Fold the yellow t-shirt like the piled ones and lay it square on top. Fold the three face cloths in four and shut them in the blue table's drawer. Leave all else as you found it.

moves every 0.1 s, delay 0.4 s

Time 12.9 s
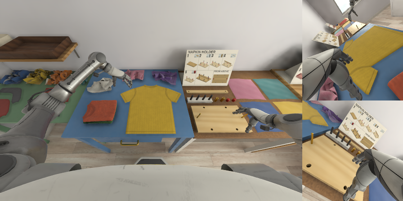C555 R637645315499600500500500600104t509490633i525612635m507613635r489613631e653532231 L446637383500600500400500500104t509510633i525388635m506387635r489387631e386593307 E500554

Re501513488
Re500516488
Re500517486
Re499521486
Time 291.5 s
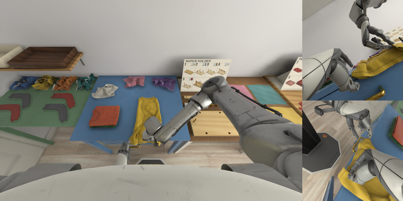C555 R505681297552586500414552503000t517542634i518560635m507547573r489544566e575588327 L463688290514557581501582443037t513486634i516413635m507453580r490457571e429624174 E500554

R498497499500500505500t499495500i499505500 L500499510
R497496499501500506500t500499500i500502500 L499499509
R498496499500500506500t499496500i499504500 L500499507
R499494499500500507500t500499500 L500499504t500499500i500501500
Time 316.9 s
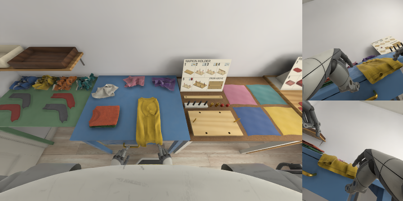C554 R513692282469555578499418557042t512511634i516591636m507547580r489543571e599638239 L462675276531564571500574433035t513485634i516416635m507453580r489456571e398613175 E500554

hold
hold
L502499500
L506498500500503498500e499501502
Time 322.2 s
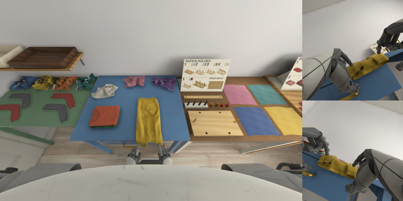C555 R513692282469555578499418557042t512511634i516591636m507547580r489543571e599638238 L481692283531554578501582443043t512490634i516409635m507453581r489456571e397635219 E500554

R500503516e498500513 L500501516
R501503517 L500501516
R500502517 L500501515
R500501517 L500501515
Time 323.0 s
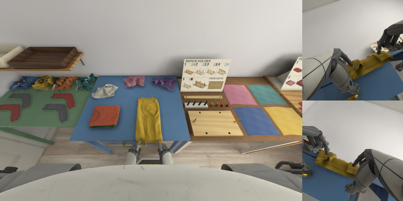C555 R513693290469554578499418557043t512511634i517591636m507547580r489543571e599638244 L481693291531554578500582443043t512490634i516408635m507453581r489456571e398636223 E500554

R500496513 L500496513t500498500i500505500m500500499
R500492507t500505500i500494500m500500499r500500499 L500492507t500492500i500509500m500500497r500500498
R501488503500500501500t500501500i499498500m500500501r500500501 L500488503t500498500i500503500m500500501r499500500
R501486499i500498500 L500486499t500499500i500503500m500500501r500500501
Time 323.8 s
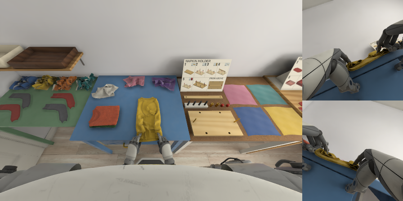C555 R513690301469555578500418557041t512511634i516589636m507547580r489543570e600637250 L481690301530555578500582442039t512488634i516414635m507453579r489456570e397636228 E500554

Rt500499500i500503500m500500503r500500503
Rt499496501r500500503
Lt500501500
Rt500499500i500499500 Lt500499500i500501500
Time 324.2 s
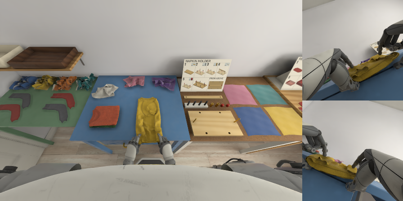C555 R513686300469555578500418557032t513517634i516583635m507547577r489543569e602636249 L480686300530555578500582442030t513482634i516420635m507453577r489456568e394635227 E500554

R500499499t500504500i500496500 L500499499t500498500
R500499498t500501500i500499500 L500498498t500493500i500506500m500500499r500500499
R500498497t501504500i500498500 L500498497t500499500i500502500m500500501r500501500
R501498496i500496500 L500498497t501497500i500503500m500500501r500501500
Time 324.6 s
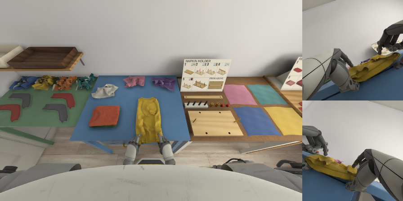C555 R513686300468554578500418557035t513515634i516586635m507547580r489543571e602636249 L480686300530555578500582443035t513485634i516414635m507453580r489456571e394635227 E500554

Rt501509499i501491499m500500497r500500498 L500498497t500501500m500500501r500500501
R500499497t500501500i500499500m500499500r500500501 L500498497t500495499i500506499m500500499r500499499
R500498497t500502500i499498500m500500501r500500501 L500499497t500499500i500501500m500500499r500499500
R500498497i499500500r500500501 L500499497501500499500t501497500i500503500
R501499497t500506499i500493499m500501499r500500499 L500499497t501497501i500503501
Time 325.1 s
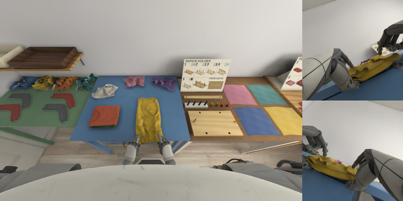C555 R513686299469554578500418557030t513519634i516582635m507547580r489543571e603636248 L480686299530555578500582443030t513481634i516418635m507453580r489457571e394635226 E500554

Rt500501500i500499500m500501500r499500500 L500499497
R500499497t501504500i500497500r499500500 L500499497t501496500i500504500m500500501
R500499497500500499500t501503501i500498501m500500501r500500501 L500499497t501495500i500505500
L500499497t501495500i500506500
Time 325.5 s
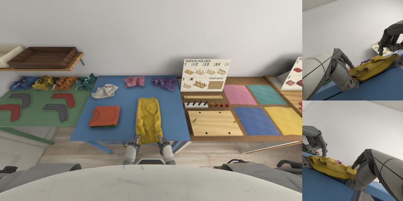C555 R513685298468554578500418557025t514522634i516579635m507547580r489543572e603636248 L480685298531554578500582443026t514479634i516421635m507453580r489456571e394635226 E500554

R501500498t501504500i500496500 Lt501496500
R500500497t501505500i500494500 L500500498t501495500i500505500
R500499497t500502500i500498500 L500500497t500499500i500502500
R500499497t500506499i500494499m500500499r500500499 Lt500494499i500507498m500500499r500500499
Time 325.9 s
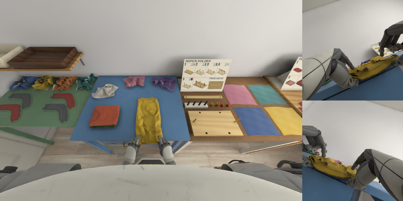C555 R513685297469555578500418557019t515526634i516575635m507547580r489543571e603636247 L480685297531554578501582443019t514474634i517425636m507453580r489456571e394635225 E500554

Rt500501500i500498500m500499500 L499499497t500499500i500503500m500500499r500501500
R501500498t501504500i500495500m500500501 L499500497t501496500i500504500m499500500
R500500497t500503500m500500501 L500500497t500497501i500502501m500500501
R500500497t501504500i501495500 L500500498t501496500i501504500
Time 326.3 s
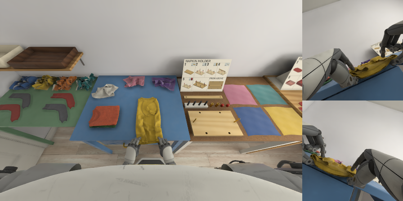C555 R513685296469555578499418557012t515531634i517570636m507547580r489543572e603636247 L480685296531554578500582443011t515469634i517431636m507453580r489456571e394634225 E500554

R500500498t501504500i501495500 L500500498t501495500i501504500
R501500498t501504500i501495500 L500500498t501494500i501506500
R501500497t501504500i500495500 L500500497i500505500
Rt501504500i500495500 Lt501495500i500506500
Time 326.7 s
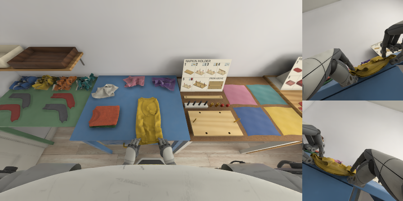C555 R514685296469555578499418557006t516535634i517566636m507547580r489543571e603636246 L480685295531554578500582443005t516466634i517436636m506453580r489457571e394634224 E500554

R500500499t500504500i500494500 Lt501494500i501507499
Rt501505500i501493499 Lt501493499i501508498
Rt501506500i501492498 Lt501492499i500504499
Ri501496499 Lt501492498i501507498m500500499
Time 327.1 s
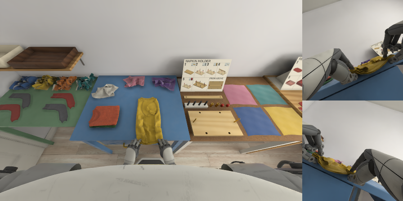C555 R514686295469555578499418557000t517539634i518561636m507547581r489543571e603636246 L480685295531554578500582443000t517460635i518440636m507453581r489457571e394634224 E500554

Rt501510497i502489497m500500499 Lt502485495i502514495m500500497r500499498
Rt502517494i503482494m500500496r500500497 Lt503480492i504521492m500500496r500500497
Rt503522492i504477491 Lt502478492i504523491r500500497
Rt502521492m500500496r500500497 Lt502478492m500500497r500500497
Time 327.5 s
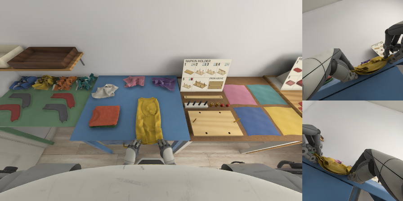C555 R514686295469555578499418557000t517540636i517558636m507547581r489543571e603636246 L480685295531554578501582443000t517460636i517441636m507453581r489457571e394634224 E500554

Rt502521492m500500497r500500497 Lt502479492m500500497r500500497
Rt502522492m500500497r500500497 Lt502479492m500500497r500500497
Rt503522492m500500497r500500497 Lt502479492m500500497r500499497
R500497496t503522492m500500497r500501497 L500497497t502479492m500500497r500499497
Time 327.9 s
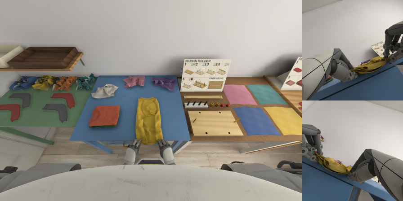C555 R514686295469555578499418557000t517541635i518558636m507547577r489543569e603636246 L480685295531554578501582443000t517458635i517441637m507453577r489457569e394634224 E500554

R500490489500501501500t503522492m500500497r500501497 L499490490499500500500t502479492m500500497r500499497
R500482488498501501500t503522492m500500497r500501497e508496496 L498482488497500501500t503479492m500500497r500499497
R500475496495500500500t503522492m500500497r500501498 L499475496495500501500t503479492m500500497
R500472507493500500500t503522492m500501497r500501498 L500472506493500500500t503479492m500499498r500499498
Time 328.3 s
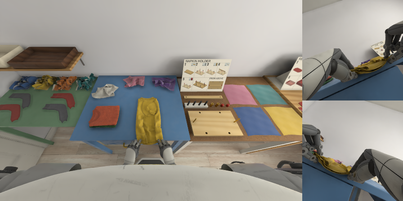C555 R514686295469555578499418557000t517540635i518557636m507547574r489543565e603636246 L480685295531554578501582443000t517457635i519441637m507453573r489456565e394634224 E500554

R500471512493500500500t503522492r500501499 L500471513493500499500t503479492m500499498r500498499
R499472515493500500500t503522492m500501499r500502499 L499472514493500500500t503479492m500499499
R499473516493500500500t503522492 L499473515492500500500t503479492
R499474517491500501500t503522492e509493511 L499474518491500500500t503479492
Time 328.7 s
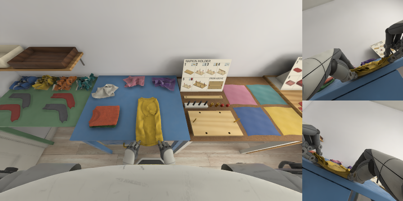C554 R514679292469557576500420560000t517540635i518557636m507547570r489545562e607634245 L479679292530558576500580440000t517457635i519441637m507453570r489455561e390631220 E500554

R499476519490500501500t503522492e508493513 L499476520490500500500t503479492
R499477522489500500500t503522492e506494513 L499477521490500499500t503479492
R499478523490500500500t503522492e504495514 L499478523490500499500t503479492
R499479524490500500500t503522492e502495517 L499479524490500500500t503479492e502505515
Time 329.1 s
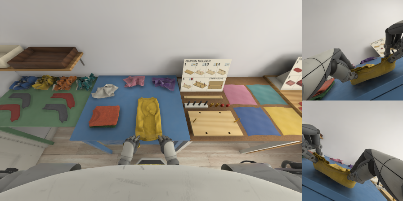C555 R513668297469566569500428569000t517540636i518556636m507548568r489547560e612630246 L479668297530566568500572430000t517458635i519441637m507452568r489453560e386628218 E500554

R499482525490500500500t503522492e500495519 L498481525490499500500t503479492e502505523
R499484526489500500500t503522492e499495521 L498484525489499500500t503479492
R499486524488501500500t503522492e498495523 L498487524488499500500t503479492
R499487523487501499500t503522492 L499488523487500501500t503479492
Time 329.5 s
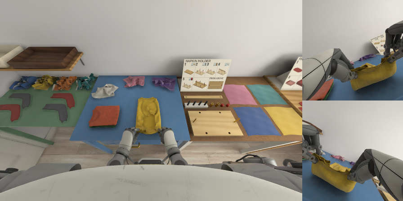C555 R513658306469576557500440580000t517540636i518556636m507548568r489547560e615628252 L479658306531576557500560420000t517458635i519441637m507452568r489453560e385628219 E500554

R499488524487500499500t503522492 L499489524486500501500t503479492
R499489525487500500500t503522492 L499489525486500500500t503479492
R499490526487500500500t503522492e497487534 L499489526486500500500t503479492
R499490527486500500500t503522492 L499490527486500500500t503479492
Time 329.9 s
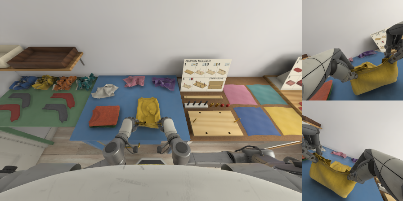C555 R513652316469584544500454589000t517540636i518556636m507548568r489547560e615625261 L478652317531584544501546411000t517458635i519441637m507452568r489453560e386630230 E500554

R499491528486500500500t503523492 L499492528486499500500t503479492e502490550
R499493528486500499500t503523492 L499493528486499501500t503479492
R500494528486500499500t503523492 L498494528486500501500t503479492
R499496528487500500500t503523492 L499496527486500500500t503479492
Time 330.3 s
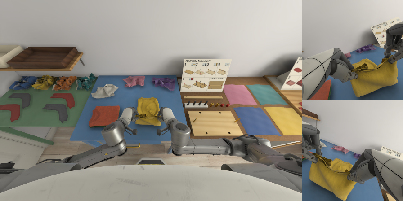C555 R512648327469591526500473596000t517540636i518556636m507548568r489547560e614621273 L478648327531591526500527404000t517458635i519441637m507452568r489453560e386630249 E500554

R499499528487501500500t503523492e495480529 L499498528487500500500t503479492
R499502528487501500500t503523492 L499501529487500500500t503479492
R499504529487500500500t503523492 L498504530487500500500t503479492
R499506529488500500500t503523492 L498507529488500500500t503479492
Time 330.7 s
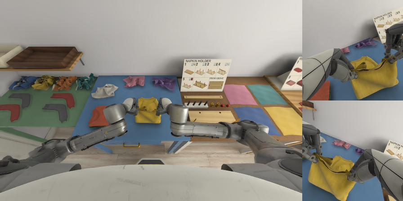C555 R512646338469595506500493600000t517539636i518556636m507548568r489547560e612614287 L477646338531595506500506400000t517458635i519442637m507452568r489453560e387625268 E500554

R499509529488500500500t503523492 L498509528489500500500t503478492
R499511528488500500500t503523492 L499511528488500500500t503478492e510486528
R499512527488500500500t503524492 L499512528488500500500t503478492
R499513527488500500500t503524492 L498513527488499500500t503478492
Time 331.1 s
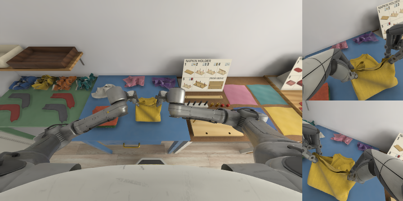C555 R511647350469594488500513599000t517539636i518555636m507548568r489547560e609606298 L477647350531594487500486401000t517458635i519442637m507452568r489453560e389619282 E500554

R500515526488500499500t503524491 L498515526488499500500t503478492
R500516524488501499500t503524491i504479491 L499516524488500500500t503478492
R499517523489501500500t503524491 L500517523489500500500t503478492
R499519522491500500500t503524491 L499518522490500500500t503478492
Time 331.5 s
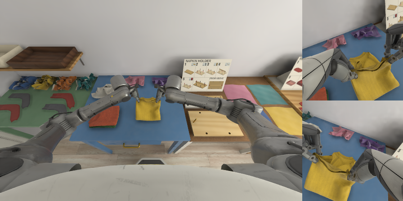C555 R510652361469590470500531595000t517539636i518555636m507548568r489547560e604601306 L476652361531590470499469405000t517458635i519442637m507452568r489453560e394614294 E500554

R500520521491500500500t503524492 L499520521491500500500t503478492
R500522519491500500500t503524492 L499522519491499501500t503478492
R500523518491500499500t503524492 L499524517492499501500t503478492
R500525516492500499500t503524491 L500525515492500500500t503478492
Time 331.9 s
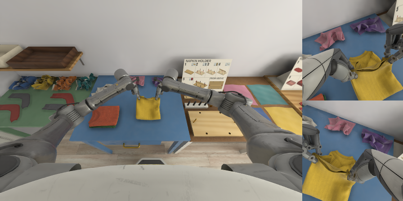C555 R510659371469583454500548588000t517539636i518555636m507548568r489547560e594598313 L476659371531583454500451413000t517458635i519442637m507452568r489453560e402610303 E500554

R500526514492501499500t503524491 L500526514491500500500t503478492
R500522510493501499500t503524491 L500522510493500501500t503478492
R501511504t503524491 L500511504497500501500t503478492
R501502500t503524491 L499502500t503478492
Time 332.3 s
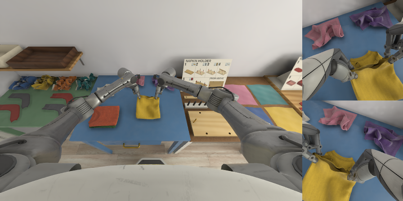C555 R510668379469576442499561579000t517539636i518555636m507548568r489547560e581598319 L476668379531575442500439421000t517458635i519442637m507452568r489453560e413607311 E500554

R501499497501500500500t503524491 Lt503478492
Rt503524491 Lt503478492
Rt503524491 Lt503478492
Rt503524491 Lt503478492
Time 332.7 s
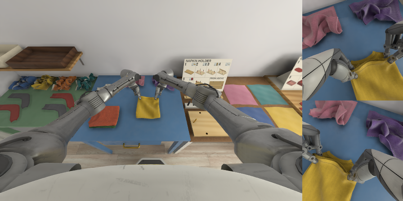C555 R510677384469569435500569573000t517539636i518555636m507548568r489547560e566597321 L476677383531568434499431428000t517458635i519442637m507452568r489453560e427603317 E500554

Rt503524492 Lt503478492
R501498498t503524492 L501498497t503478492
R501497497t503524491 Lt503478492
Rt503524491 Lt503478492
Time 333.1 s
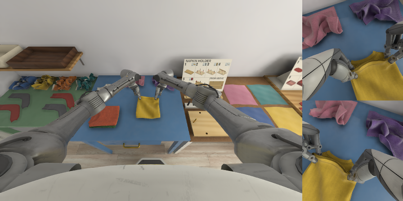C555 R510677384469569435500568573000t517539636i518555636m507548568r489547560e566597322 L475677384531569435500431427000t517458635i519442637m507452568r489453560e426603317 E500554

Rt503524491 Lt503478492
Rt503524491 Lt503478492
Rt503524491 Lt503478492
Rt503524491 Lt503478492
